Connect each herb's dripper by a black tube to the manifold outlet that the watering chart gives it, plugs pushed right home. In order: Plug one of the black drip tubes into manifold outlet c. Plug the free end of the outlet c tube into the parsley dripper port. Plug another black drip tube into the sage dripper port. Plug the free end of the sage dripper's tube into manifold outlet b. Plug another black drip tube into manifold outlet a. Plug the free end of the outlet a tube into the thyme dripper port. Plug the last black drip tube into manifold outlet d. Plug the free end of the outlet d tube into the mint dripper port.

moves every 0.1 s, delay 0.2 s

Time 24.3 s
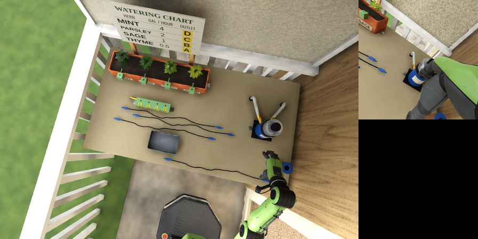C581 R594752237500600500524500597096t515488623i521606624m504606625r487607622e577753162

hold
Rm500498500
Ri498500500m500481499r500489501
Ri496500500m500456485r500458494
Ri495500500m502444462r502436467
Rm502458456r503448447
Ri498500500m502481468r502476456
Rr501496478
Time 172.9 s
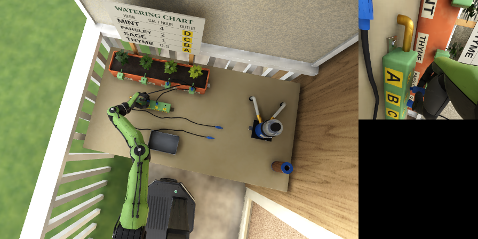C581 R452795326591541496505500600001t516535606i518557608m506545562r490543555e449748249

R501503498t504520488i505480486
R502502498500501500500t504521488
R502503497
hold
R502504497
R502506497
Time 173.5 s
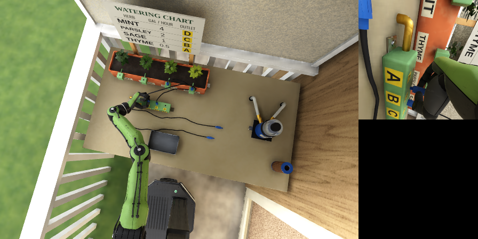C581 R452795326591541495506499600001t516535606i518557608m506545562r490543555e449748249

R501508496
R501510496499499499500
R501511497499498499500
R501512497
R501512496499499499500
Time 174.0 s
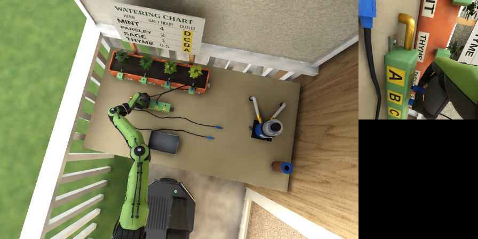C581 R453796325591542496505499600000t516536605i518558608m506545562r490543555e450748249

R501512496499498499500
R501512496
hold
R501511497498500499500
hold
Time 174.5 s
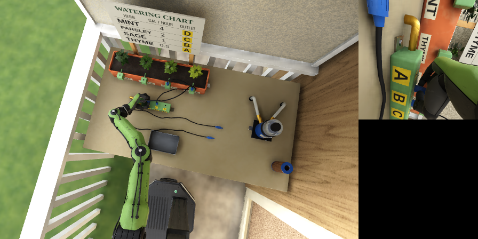C581 R452798325591542498503498600000t515537604i518559609m506545562r490543555e451749249

R502510497
hold
hold
hold
hold
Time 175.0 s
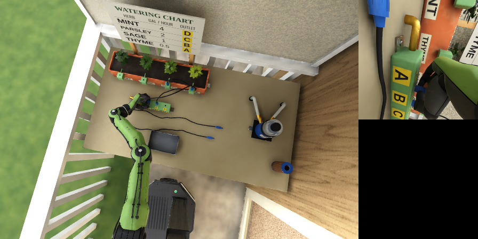C581 R452798325591542498503498600000t514537604i518559609m506545562r490543555e451749248

hold
R501507500498499499500t503510495i503486493
R500503504498497499500t500501500i500498500
R499502505t500499500i500501500
R499501505499498499500t500499500i499503500
Rt501498499i500504499
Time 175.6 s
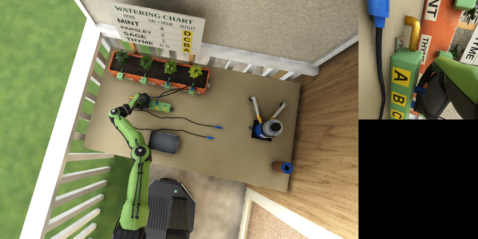C581 R452798326591542500500500600002t513535605i518559609m506545562r490543555e451749249

R501500503t502495499i499507499m500499502r500499502
R498499502500499500500t504494500i500505499m500498507r500498506
R494497502t505494501m500498507r500498508
R488494499500498500500t504496501m500499507r500498507
R482491497500497501500t502500501i500499500m500500505r500499505
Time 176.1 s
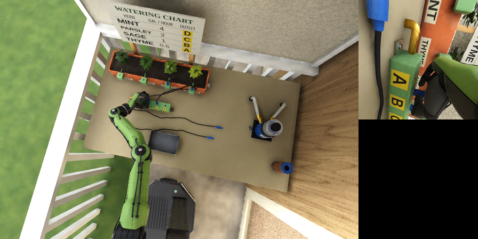C581 R451797327591542502498500600012t516527606i518566608m506543568r490541561e451748249

R474490495500495502500t500502500m500500504
R467490492500494503500
R461492482499494503500t499502500r500500501
R460493471499496503500
R461494463498498504500
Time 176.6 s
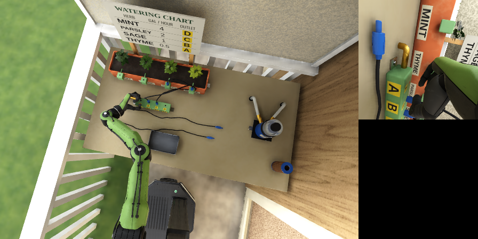C581 R436793323589546509489500599011t518528606i518565608m506543574r490540566e450747249

R465495461499499505500
R472496467504497507500
R480497474509494509500
R482498477511492511500
R480499478510491513500
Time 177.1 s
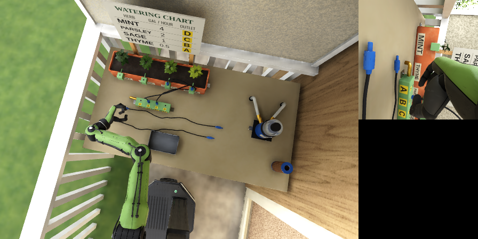C581 R419790306582554518482494598011t517529607i518565608m506543574r490540566e452750248

R477499477507492514500
R476499477505493515500
R475499478504493517500
R476500479504494518500
R476500480502495518500
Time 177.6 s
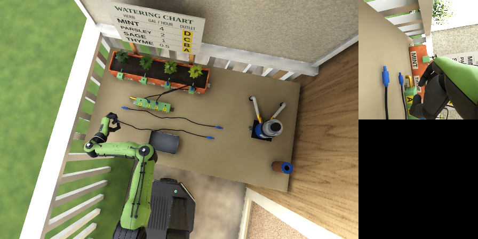C581 R406790295560570538472474593011t517529607i518565608m506543574r490540566e457748248

R476500481501495518500
R476500482500496518500
R477500483500496518500
R478500484499497519500
R479501484498498519500
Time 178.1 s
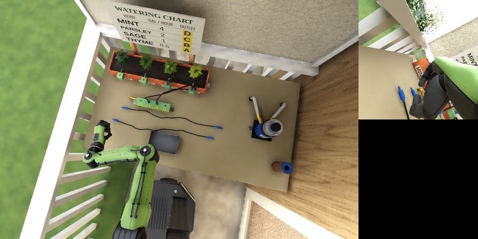C581 R393791285531585543475464590011t517529607i518565608m506543574r490540566e459748248

R480501485498498518500
R480501486497498518500
R482501488497499519500
R484501489496500518500
R487500491497500515500
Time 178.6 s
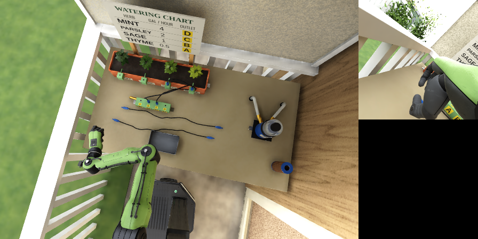C581 R382791278499592539485461591011t517529607i518565608m506543574r490540566e460749248

R490500493497501512500
R494500496
R498501498499500502500
hold
R500500500
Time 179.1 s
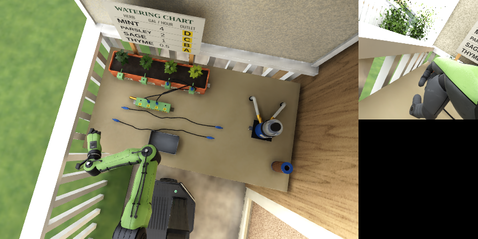C581 R377791275483592535492463593011t517529607i518565608m506543574r490540566e460749247

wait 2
B500500496
B498500485
B496500468
R502500500 B495500451
B494500439
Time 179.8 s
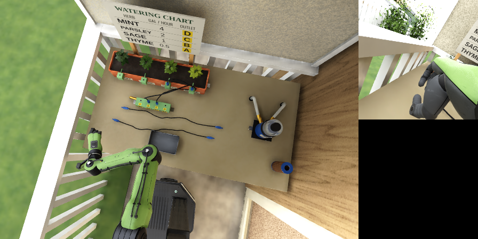C581 R381791277484592535494463593011t517529607i518565608m506543574r490540566e466749247

R501500500 B493500432
B492501429
R501499500501501500500 B492501430
B493500437
B494500448
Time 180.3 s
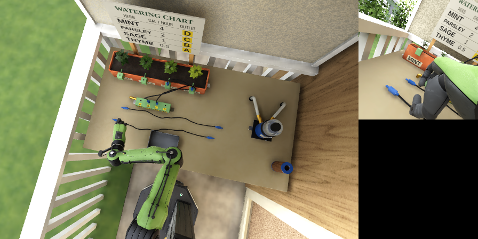C581 R421792291493592538516463592011t517529607i518565608m506543574r490540566e498749242

R498500499500500500500 B496500463
B498500479
R498500500
hold
hold
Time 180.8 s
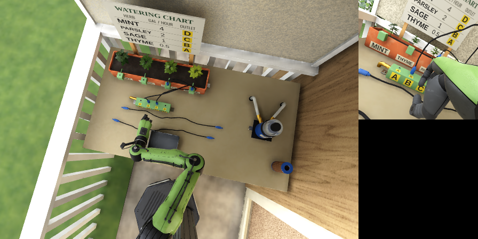C581 R447791294498592539530463588011t517529607i518565608m506543574r490540566e513749237

hold
hold
R491500500499500504500t500497500i499504500
R480500500498500508500
R471500499497499511500
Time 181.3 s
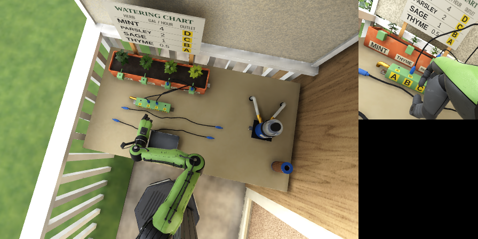C581 R446791294498592539530464588011t517529607i518565608m506543574r490540566e512750236

R465500499497498514500
R461501499497498515500m500500501
R460502499496498515500
R460505499496498515500
R461507499495498514500
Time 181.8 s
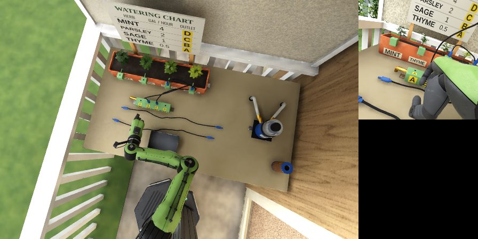C581 R428792294476591533534477591015t517526607i517569608m506543574r490540566e500764232

R467511499495499511500
R475513499495500507500
R486512499496500504500
R493510500497500502500
R498506500
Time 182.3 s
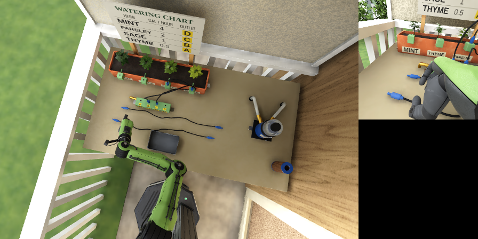C581 R410797293458588524536492593015t517526607i517569608m506543574r490540566e488773228

R499502500
R500500500500500500500
hold
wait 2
R494503505500500501500
R487507510499499503500
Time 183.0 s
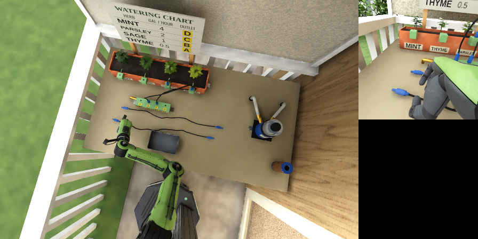C581 R409799293458588523537494593015t517526607i517569608m506543574r490540566e487773227

R481512514498499504500
R481516515498499505500
R486518511498499503500
R492517506498499501500
R496513503
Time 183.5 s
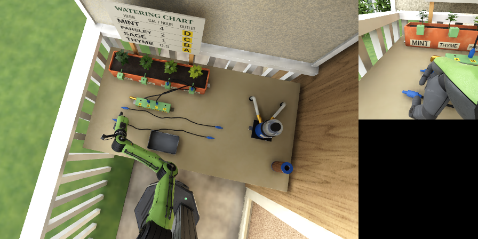C581 R401806299452586519535499594016t517526607i517569608m506543574r490540566e478776226

R499509502499500500500
R500506501
R500504500
hold
R501502499500500499500
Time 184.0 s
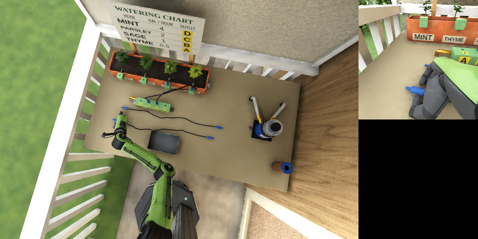C581 R400810300452586517535501594015t517526607i517569608m506543574r490540566e475776225

Rm500501500
Ri500499500
R500502500500500500500
hold
Rt500502500i500497500
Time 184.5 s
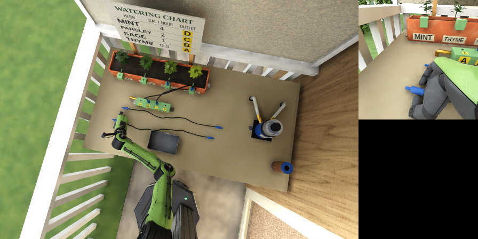C581 R400810300452586517534500594016t517526607i517569608m506544574r490540566e475776225

Rt500505500i501495500
hold
Ri501495500
Ri500495500
Ri500495500
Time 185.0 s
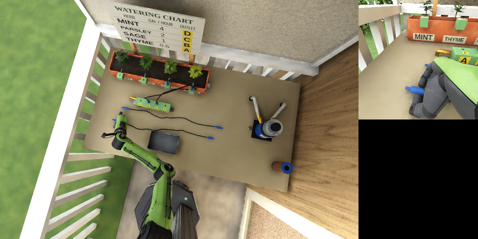C581 R400810300452586517534501594009t518530606i518563608m506544574r490540566e475776225

Rt499502500i500495500
Rt500503500i501495500
Rt500504500i501495500
Rt500501499i500499499
Rt500509496i501492496m500500498r500500498
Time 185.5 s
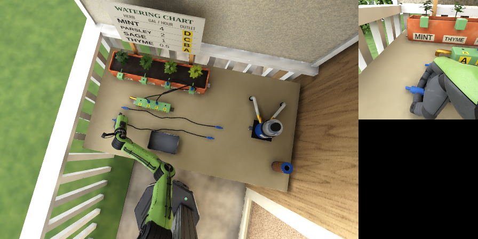C581 R400810300452586517534501594004t518532607i519557608m506544574r490540566e475776225

Rt501515492i502487491m500500497r500500497
Rt501518491i503484491m500500497
Rt501516492i502486491m500500497r500500497
Ri501485491m500500497r500500497
Rt502516491i502484490m500500497
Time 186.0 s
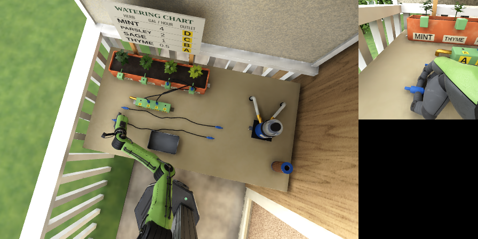C581 R400811300452586517534501594002t518534606i520557608m506544571r490540563e475776225

Rm500500497r500500497
Rt502516491m500500497
R501501500
R504496501501500498500m500500497r500501498
R507490503502499495500
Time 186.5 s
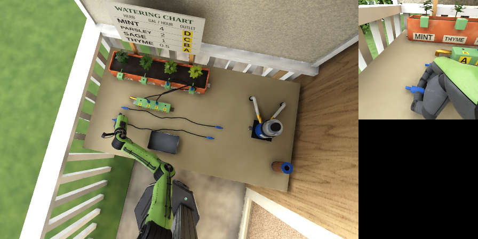C581 R400811300452586517534501594001t518534606i519556607m506544566r490540559e475776225

R511482506503498492500t501513493i502487492m500500497r500501498
R516477507504497490500t501508496i502491495m500501498r500501498
R523474508505497486500t501507497i501492496
R528473509505496483500r500501499
R530472510505496482500t501507496r500501500
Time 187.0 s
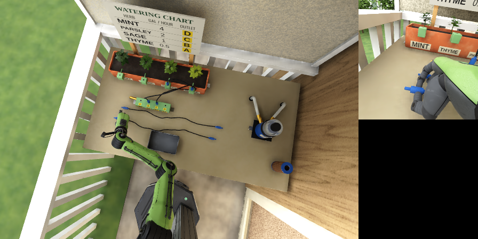C581 R408802303465592521530490595002t518534606i520557608m506545563r490542556e480772230

R531474509505497482500
R531475507504497481500
R531475505503497481500
R529475503503497481500
R528476502503496481500
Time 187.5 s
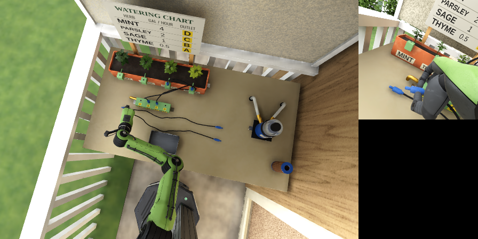C581 R425788308496596528517474595002t518534606i519557608m506545563r490543556e488764236

R527474502502496481500
R526471503502497481500
R525467506502498482500
R525463510503498482500
R527461515503500482500
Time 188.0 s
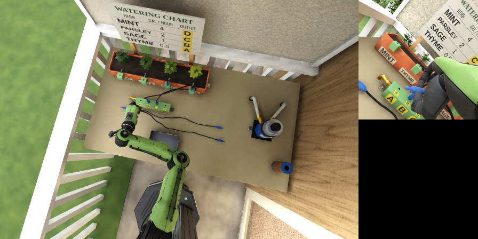C581 R440773310526591533501466594002t518534606i519557608m506545563r490543556e494754242

R530462518502502483500
R534466521501504484500t501508496
R537470524500506485500t501510495i501490494
R542478525497508486500t501512494i501488493
R545486525494509486500t501513493i502487492
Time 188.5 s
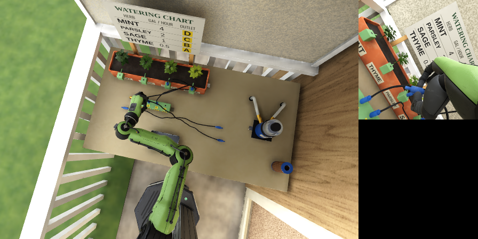C581 R457754320553578533494464593002t518534606i519557608m506545563r490543556e498741248

R547491526492509488500t501516491i501485490
R549492525491509490500t503518490i498485490
R549491525490509494500i501484490
R548489524489509498500
R542488521491506501500
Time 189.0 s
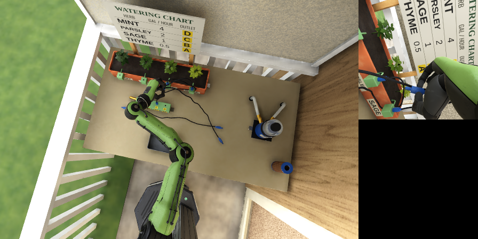C581 R483748333572569511505479598002t516534606i519556608m506545563r490543556e497734251

R533488516493504503500
R520491509
hold
Rt503516491
R499500500t502512494i502488494r500501499
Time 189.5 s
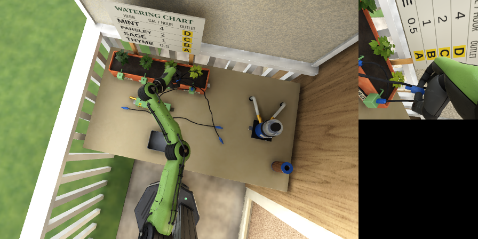C581 R497744340570571498512490599002t517534606i519556608m506545563r490543556e493729253

R499500500t502508496i502492496
B499500505
B498500518
B496500536
R497500499 B495500551
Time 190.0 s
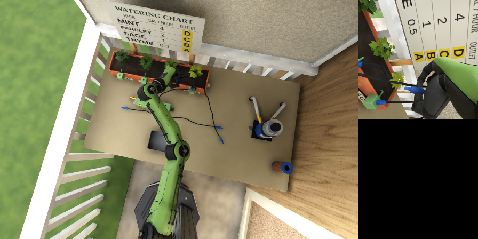C581 R494744340570571500510490599002t517534607i520556608m506545563r490544555e491729253

B493500562
R498499499 B493500569
B492499571
B493499568
B493500559
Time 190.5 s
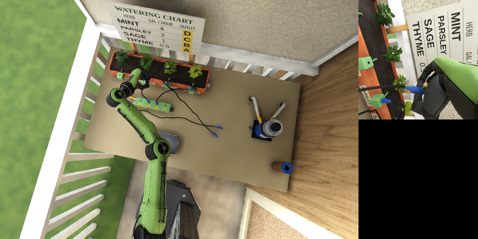C581 R448744339568571516488489599002t517534607i520556608m506545563r490544555e466729254

R500500500499500500500 B495500547
B496500532
R501500501 B498500516
R502500501
hold
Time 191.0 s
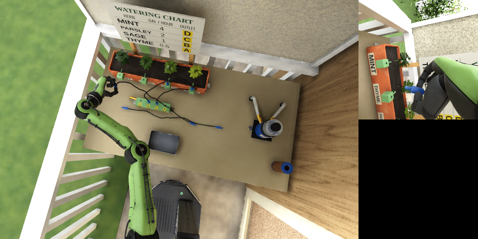C581 R418744332565572526473490596002t517534607i520556608m506545563r490544555e448729251

hold
hold
hold
hold
hold
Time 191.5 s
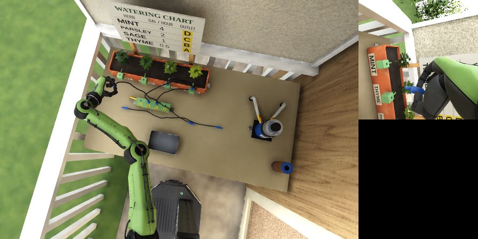C581 R419744333565572526473490596002t517534607i520556608m506545563r490544555e449729251

hold
R505501499500502499500
R511503498499505498500
R518507497499507496500
R523511496498509494500
R527521495498509491500
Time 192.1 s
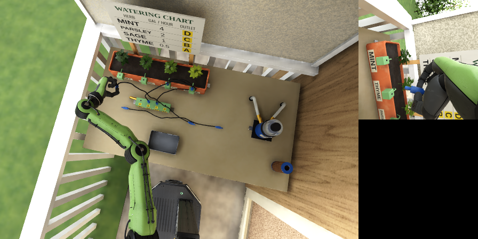C581 R423745332568570521478492597002t517534607i520556608m506545563r490544555e450729251

R529530495497509489500
R525538495497506489500
R520542496498502490500r500499501
R514545496499498491500
R511545497499495492500
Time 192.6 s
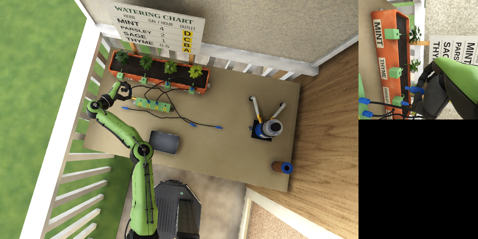C581 R437761329582557510489499599002t517534607i520556608m506545563r490544555e454734251

R507540498499494495500
R504532499500494497500
R501522499501494499500
R500514500501495499500
R499507500
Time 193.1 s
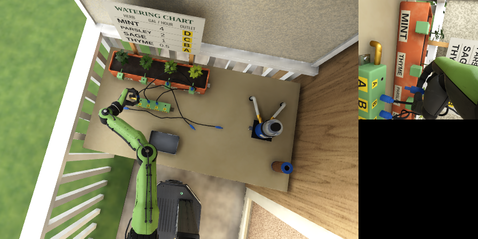C581 R441780329585549518480500598002t517534607i520556608m506545563r490543556e459742248

hold
hold
hold
hold
hold
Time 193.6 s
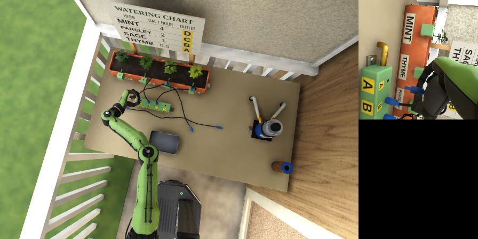C581 R440782329585549520477500597002t517534607i520556608m506545563r490543556e460742248

hold
hold
hold
R500494496500502499500
R499487492499503498500
R498478489499505497500
